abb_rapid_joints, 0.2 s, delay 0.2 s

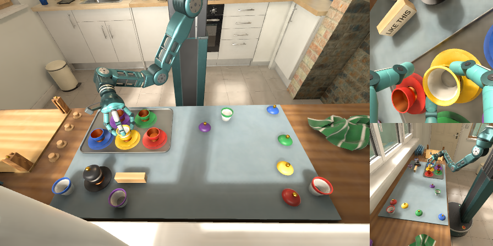R joints 54 30 87 71 -88 119, 514 -283 95, 51 25 -83, -74 -36 -56, 58, tips 0 -36 152, 33 19 153, -33 19 152. Torso joints 621. Base. Camera 947 -1 628, -66 -3 -75, -1 100 -4
MoveAbsJ [54.0,30.1,87.1,71.4,-88.3,118.8], vmax, fine, tool0;
g_MoveTo 58.3;
Set_thumb [0.0,-36.5,152.3];
Set_index [33.1,19.1,152.8];
Set_middle [-32.6,18.8,152.4];
Set_torso [621.2];
Set_base [0.0,0.0,0.0];

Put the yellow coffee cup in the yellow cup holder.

MoveAbsJ [54.0,30.0,86.9,71.4,-88.2,118.6], vmax, fine, tool0;
g_MoveTo 66.9;
Set_thumb [0.0,-46.5,152.3];
Set_index [34.3,20.2,151.4];
Set_middle [-35.3,20.2,150.9];
Set_base [-0.1,0.0,0.0];
